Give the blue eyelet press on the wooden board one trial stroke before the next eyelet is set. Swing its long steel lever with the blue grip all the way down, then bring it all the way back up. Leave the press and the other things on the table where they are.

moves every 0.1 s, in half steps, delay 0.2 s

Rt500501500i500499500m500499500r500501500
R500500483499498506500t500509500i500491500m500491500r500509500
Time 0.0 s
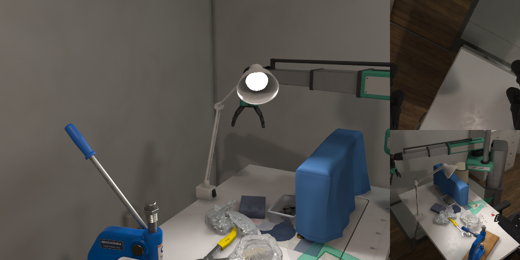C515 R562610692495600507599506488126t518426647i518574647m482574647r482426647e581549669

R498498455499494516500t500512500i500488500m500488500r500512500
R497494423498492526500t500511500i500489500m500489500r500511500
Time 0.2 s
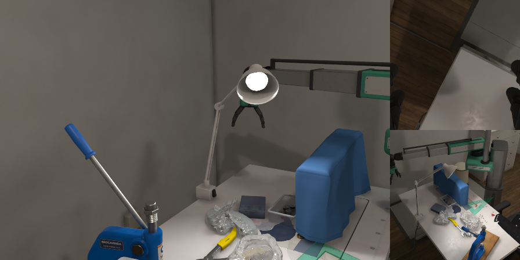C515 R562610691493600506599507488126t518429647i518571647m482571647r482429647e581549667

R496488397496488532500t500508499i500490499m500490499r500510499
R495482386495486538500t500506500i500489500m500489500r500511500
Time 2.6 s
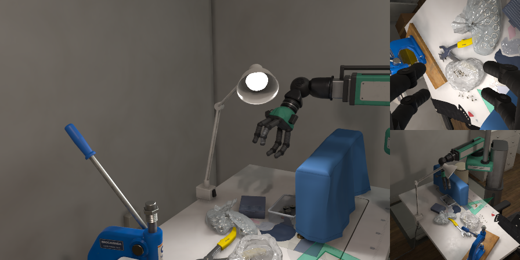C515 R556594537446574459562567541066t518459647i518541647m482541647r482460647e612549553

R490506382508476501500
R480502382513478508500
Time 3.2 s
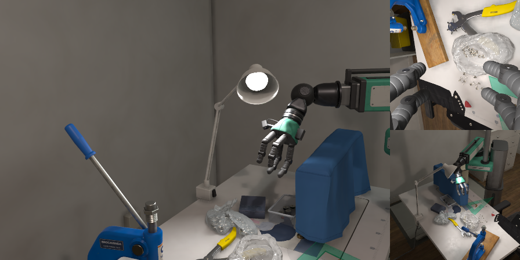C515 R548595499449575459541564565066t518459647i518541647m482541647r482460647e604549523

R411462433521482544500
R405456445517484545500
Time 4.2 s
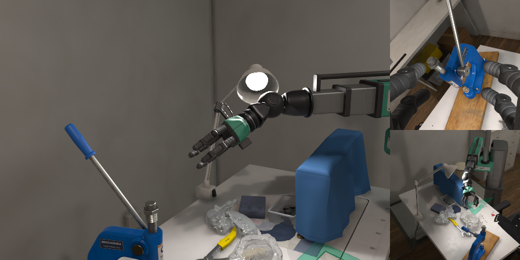C515 R493572473416539461482548586066t518459647i518541647m482541647r482460647e569549500

R394460492506500525500
R404464496505500524500
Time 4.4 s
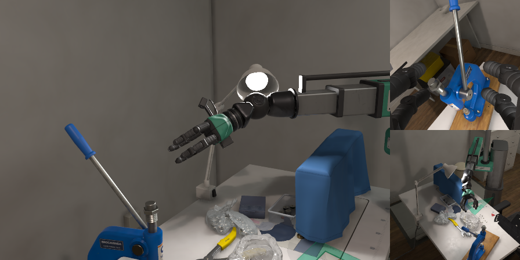C515 R481568471413531461477543587066t518459647i518541647m482541647r482460647e558549498

R420470500504502519500
R442478502503502515500
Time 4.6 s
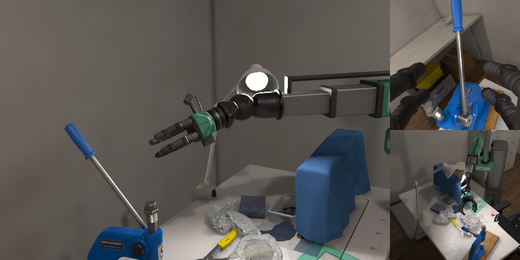C515 R470564471411525462473539588066t518459647i518541647m482541647r482460647e549549497

R461484500501502509500
R478490501499500506500
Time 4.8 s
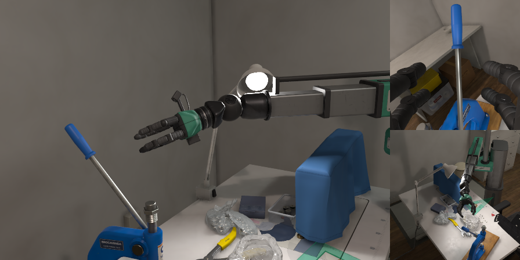C515 R463561471410521463472536589066t518459647i518541647m482541647r482460647e543549497

R492496499500500503500
hold
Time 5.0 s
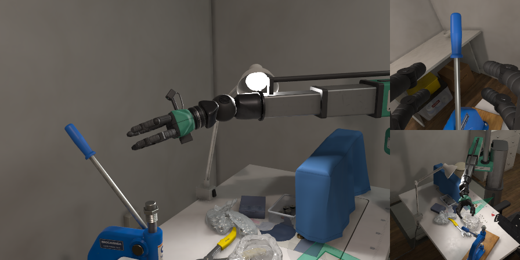C515 R460560471409519463472536589066t518459647i518541647m482541647r482460647e541549497

hold
R496500501t500501500i500499500m500499500r500501500
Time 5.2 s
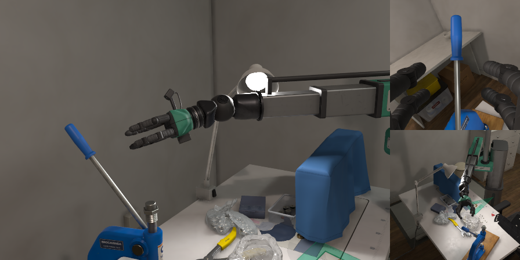C515 R460560471409519463471535589066t518459647i518541647m482541647r482460647e540549496

R472498495498498501500t500509500i500491500m500491500r500505500
R446498489t500506500i500495500m500495500
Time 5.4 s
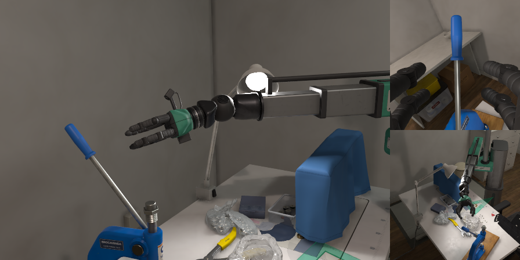C515 R460560471409519463471535589066t518459647i518541647m482541647r482460647e540549496

R420500483497496500500t500505500i500495500m500495500r500505500
R408498477496494501500t500504500i500495500m500495500r500505500
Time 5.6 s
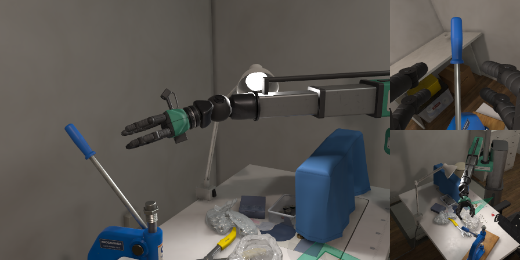C515 R454560470409518462470536589055t518465647i518536647m482536647r482463647e534549496

R403498473496492501500t500501500i500498500m500498500r500502500
R406498471494490499500t500509498i500488497m500488497r500512497
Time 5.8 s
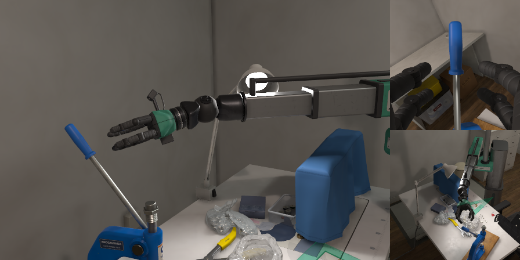C515 R446560468410518461469537588053t518465647i518535647m482535647r482465647e529549495

R416498471494490499500t500502500i500498500m500498500r500503500
R429498472494490499500t500507499i500490498m500490498r500510498
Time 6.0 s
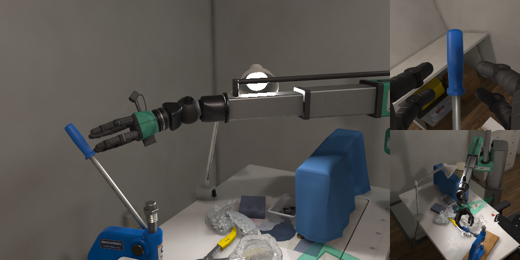C515 R433559464412517456465539585046t518469646i518531646m482531646r482468647e512549494

R447498476496490501500t500497501i500504501m500504501r500497501
R464498484497492500500
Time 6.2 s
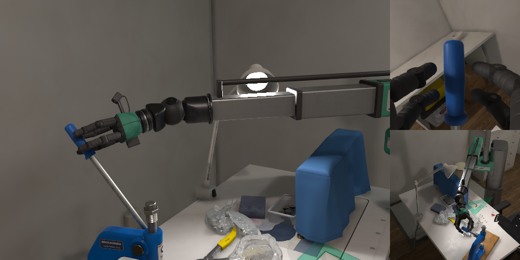C515 R426559462413517454463540584041t518471646i518528646m482528646r482472646e507549493

R483498493i500505501m500505501
hold
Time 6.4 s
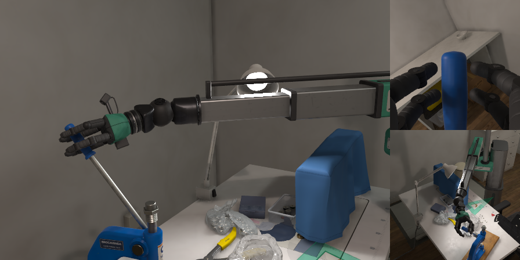C515 R420559459415517450460542581042t518470647i518529646m482529646r482472646e497549492

R502500499
hold
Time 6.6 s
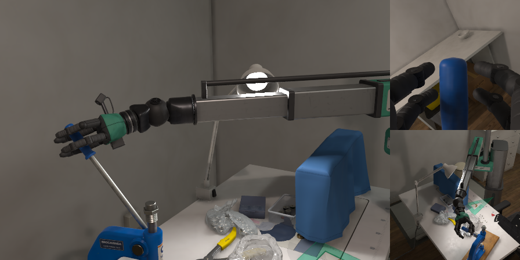C515 R420559458415517449460542581045t518469647i518530646m482530646r482470646e496549492

Rt500505500i500496500m500496500r500504500
R503496493497498502500t500512500i500488500m500488500r500512500
R508490484495496503500t500513500
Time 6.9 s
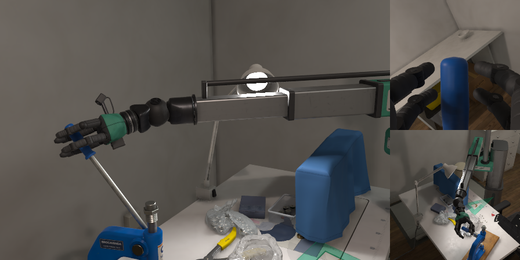C515 R420559458415517449460542581044t518470647i518530646m482530646r482470646e497549492

R521482478496494508500t500511500i500488500m500488500r500512500
R534472476496490512500t500507497i500491497m500491497r500509497
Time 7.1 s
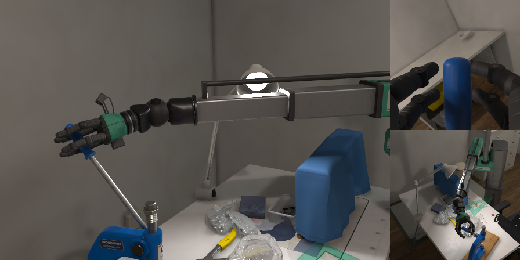C515 R420558457416515448459543580031t518477647i518524647m482524647r482476647e497549492

R552464476499486520500t500503500i500497500m500497500r500503500
R569460476504484527500t500506498i500490497m500492497r500508497
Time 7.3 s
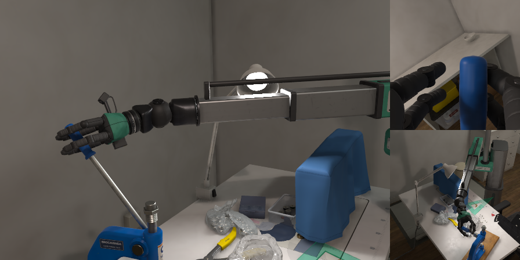C515 R423556454417511446455542578019t518483647i518519647m482518647r482482647e498549491

R585460474508482529500t500513495i500480492m500482493r500518493
R590466475511480529500t500519490i500471485m500473486r500527486
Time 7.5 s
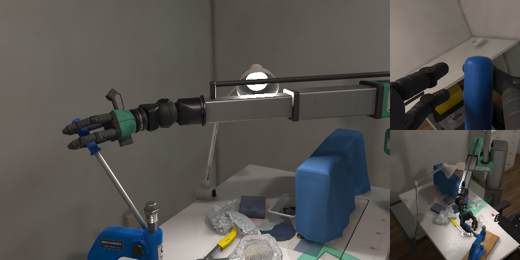C515 R429552452419504441447538576016t518485646i518517646m482515646r482485646e502549491

R592472474514478530500t500494502i500504502m500506503r500494503
R592478474515478528500i500511505
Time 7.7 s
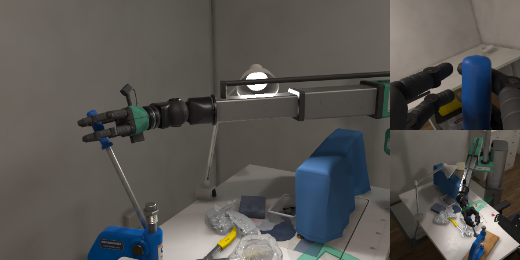C515 R442547448425497434436527572000t518494642i518506642m482506642r482495642e513549492

R592488474518480526500t500491504i500514506m500510504r500490504
R592496474520480525500i500509504
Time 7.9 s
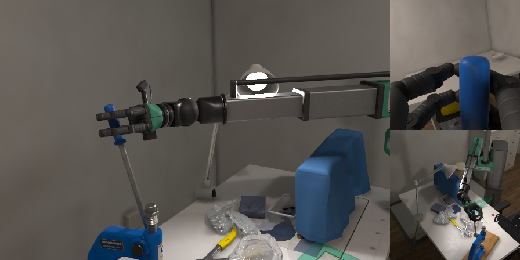C515 R452545445431493428428515568007t518488645i518511645m482510645r482490645e519549492

R590502475522480524500m500502501r500498501
R584510477523480523500
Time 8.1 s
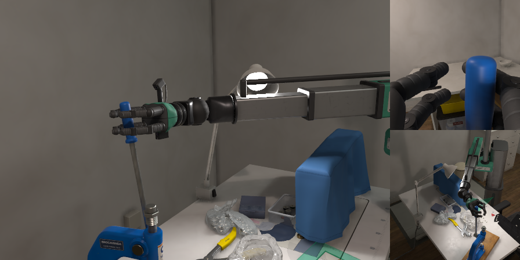C515 R463544442437492422422503563018t518485646i518519648m482515646r482485646e526549493

R583516478525480522500i500498500
R578520479525482522500i500497499
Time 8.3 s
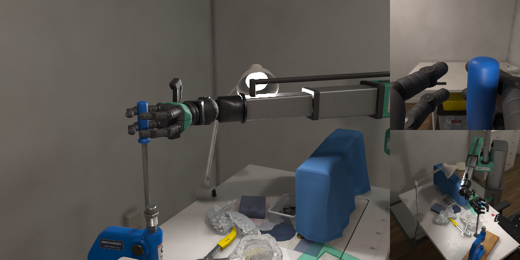C515 R470545440442493419419493558020t518485646i518521649m482516647r482485647e529549493

R574526480527482520500i500496499m500498500
R571530482528482519500i500496499
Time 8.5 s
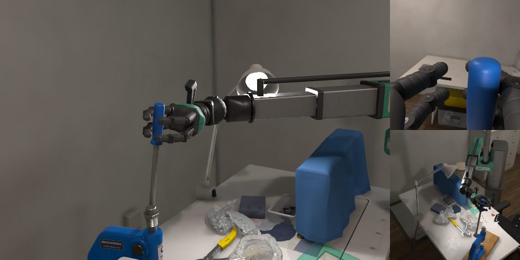C515 R481547437450497413416478549019t518485646i518520649m482516647r482485647e537549493

R566532485528482519500i500497499m500498499
R561536486528482519500
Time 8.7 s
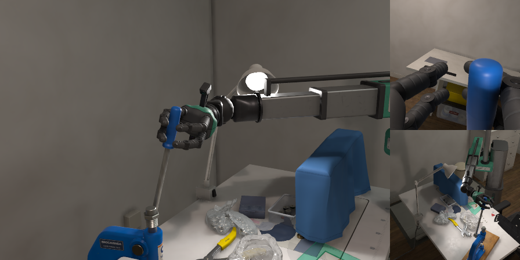C515 R487550435455501411415470543017t518485647i518518648m482516647r482485647e539549493

R557538487527482518500i500498499
R555540488529482516500
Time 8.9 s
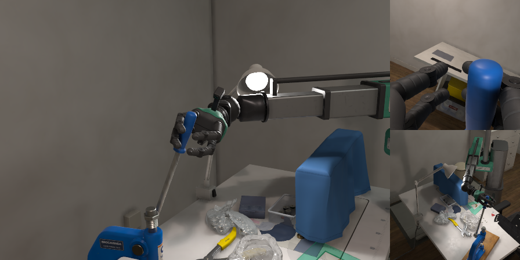C515 R497555433462509408415456531015t518485647i518516647m482515647r482485647e544549493

R552542490530480518500m500499500
R550542491530480518500
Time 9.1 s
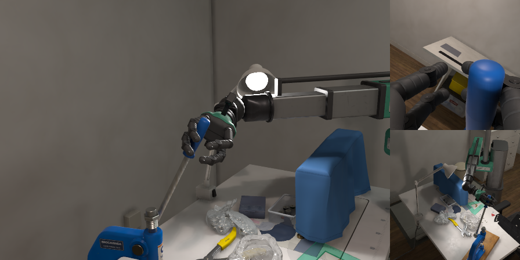C515 R503559432467516407417448520014t518485647i518515647m482515646r482485647e547549493

R546544492529482516500
R543546494529482516500
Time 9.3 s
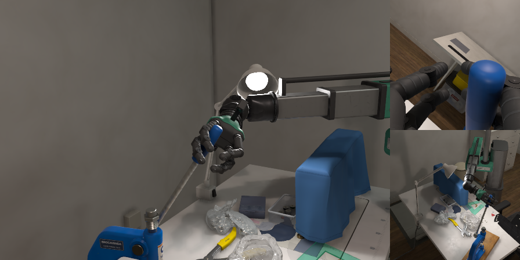C515 R507563431472522407419442511014t518485647i518515647m482515646r482485647e549549492

R539548497529482516500
R538548498529482516500
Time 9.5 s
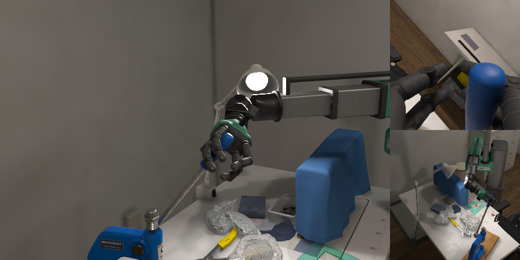C515 R512568430476531408423437499014t518485647i518515647m482515646r482485647e551548491

R537548496528482515500
R532548497529480514500
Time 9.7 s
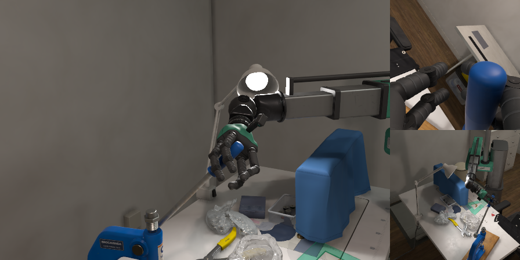C515 R518574430481542411429432483014t518485647i518515647m482515646r482485647e554549489

R529550499531480512500
R528548502531482512500
